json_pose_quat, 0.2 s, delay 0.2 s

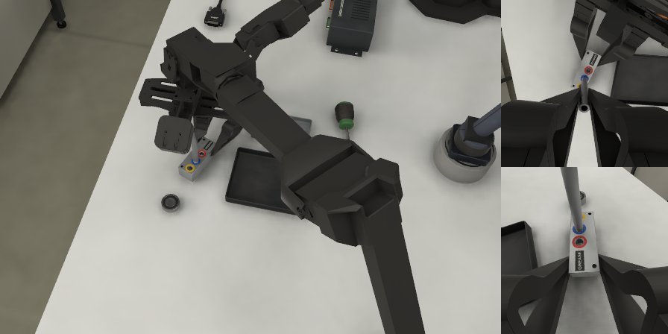R 455 112 916, 19 67 -72, 96 -28 -1, 29. L 463 154 1006, 1 -1 -100, -100 -8 -1, 9. Camera 252 670 1777, 11 -53 -84, -96 -26 3
{"right": {"position": [0.455, 0.112, 0.916], "rotation": [0.231, -0.742, -0.555, -0.298], "gripper": 0.029}, "left": {"position": [0.463, 0.154, 1.006], "rotation": [0.000, 0.734, -0.679, 0.004], "gripper": 0.009}}

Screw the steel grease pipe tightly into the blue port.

{"right": {"position": [0.456, 0.111, 0.916], "rotation": [0.231, -0.742, -0.554, -0.298], "gripper": 0.024}, "left": {"position": [0.464, 0.154, 1.006], "rotation": [-0.002, 0.392, -0.920, 0.005], "gripper": 0.004}}
